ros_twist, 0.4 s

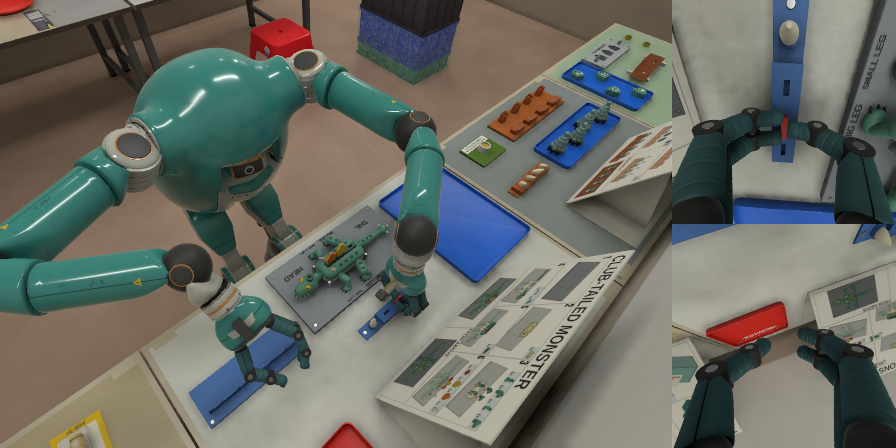R 611 -236 132, 74 19 -64, 3 95 31, 29, tips 0 -23 146, 12 23 146, -12 22 146. L 622 45 17, 4 0 -100, -100 1 -4, 1, tips 0 10 128, 12 -8 130, -12 -8 130. Base. Camera 795 -324 777, -44 42 -79, 67 74 3

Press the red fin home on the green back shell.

right_twist: {linear: {x: 0.000, y: 0.000, z: 0.000}, angular: {x: 0.00, y: 0.00, z: 0.00}}
right_gripper: {position: 0.029}
right_thumb: {thumb_x: 0.000, thumb_y: 0.000, thumb_z: 0.000}
right_index: {index_x: 0.000, index_y: 0.000, index_z: 0.000}
right_middle: {middle_x: 0.000, middle_y: 0.000, middle_z: 0.000}
left_twist: {linear: {x: -0.005, y: 0.000, z: 0.040}, angular: {x: 0.00, y: 0.00, z: 0.00}}
left_gripper: {position: 0.000}
left_thumb: {thumb_x: 0.000, thumb_y: 0.000, thumb_z: 0.003}
left_index: {index_x: 0.000, index_y: 0.000, index_z: 0.000}
left_middle: {middle_x: 0.000, middle_y: 0.000, middle_z: 0.000}
cmd_vel: {linear: {x: 0.000, y: 0.000}, angular: {z: 0.000}}
